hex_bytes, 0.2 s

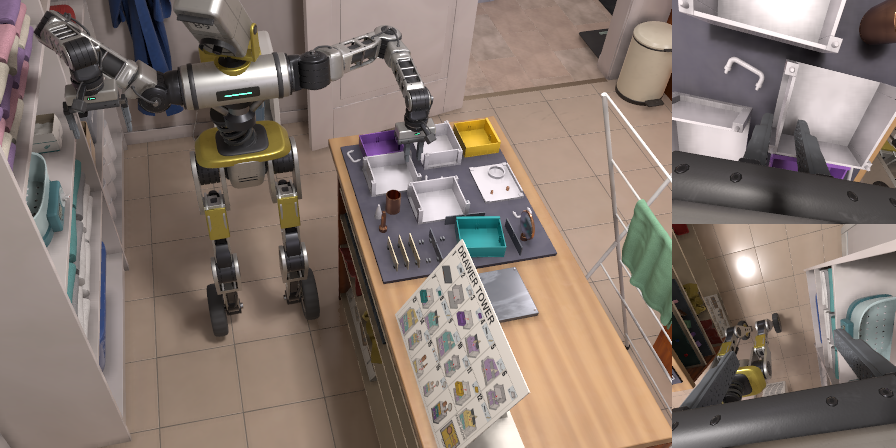R -557 1090 1337, 0 100 0, -98 0 -22, 110. L 220 1454 1648, 0 100 0, -98 0 -20, 26. Base. Camera 1547, -1 73 69, 100 1 0

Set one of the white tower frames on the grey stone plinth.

8008008008008008000007FB80192C800800800C32800800800
